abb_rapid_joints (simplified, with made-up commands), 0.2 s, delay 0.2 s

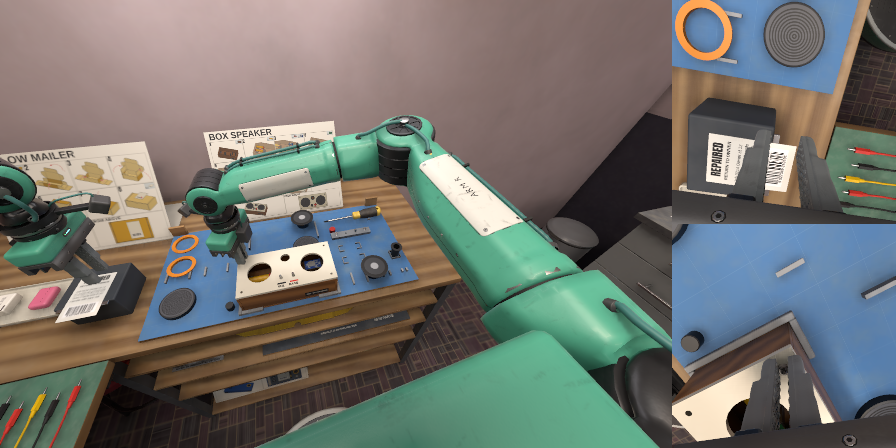R joints 96 5 -102 86 95 -79 12, 562 87 93, 1 -1 -100, 92 -38 2, 8. L joints 93 63 -85 110 -86 96 -48, 537 343 180, -1 0 -100, -100 8 1, 22. Torso joints 579. Base. Camera 133 -24 574, 68 -23 -70, -32 -95 0
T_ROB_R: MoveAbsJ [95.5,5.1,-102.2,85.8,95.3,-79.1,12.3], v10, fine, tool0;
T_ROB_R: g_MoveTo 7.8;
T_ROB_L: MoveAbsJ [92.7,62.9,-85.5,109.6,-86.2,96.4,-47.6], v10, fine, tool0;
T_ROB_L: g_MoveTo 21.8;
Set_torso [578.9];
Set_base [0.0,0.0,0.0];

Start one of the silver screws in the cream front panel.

T_ROB_R: MoveAbsJ [97.0,4.8,-104.2,85.8,97.2,-76.9,65.2], v40, fine, tool0;
T_ROB_R: g_MoveTo 0.3;
T_ROB_L: MoveAbsJ [92.8,62.9,-85.4,109.5,-86.1,96.5,-47.7], v10, fine, tool0;
Set_torso [577.9];
Set_base [0.0,0.1,0.0];
